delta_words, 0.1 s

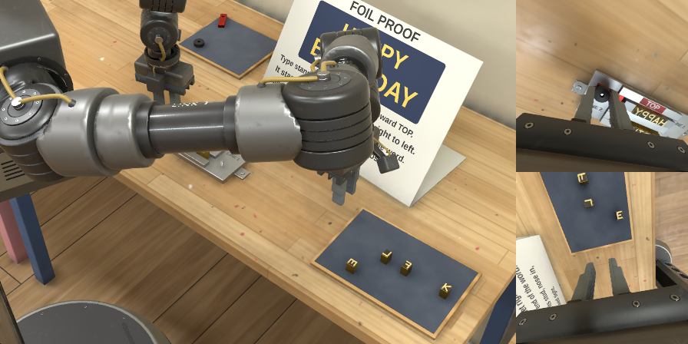R 153 931 878, 1 100 0, -63 0 -78, 23. L -181 1017 1191, 0 100 0, 90 0 -43, 24. Base. Camera 1055, 0 71 70, 100 -1 0

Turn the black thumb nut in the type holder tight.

R right 0 L right 0 cw 33 close 23 B500500500
